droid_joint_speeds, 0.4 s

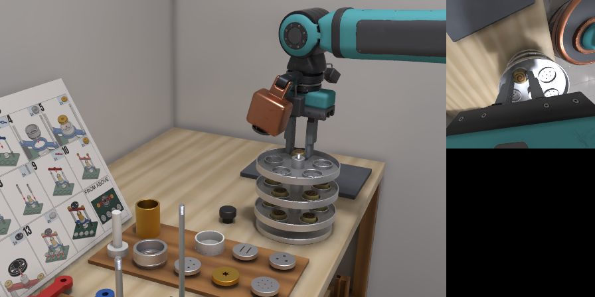R joints 36 -4 99 0 84 -95, 514 -327 145, 0 -1 -100, -86 51 0, 30. Camera 623 743 536, 3 -94 -35, -100 -4 2

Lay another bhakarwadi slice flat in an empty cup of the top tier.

[0.01, 0.01, -0.10, 0.00, 0.09, 0.01, 0.73]
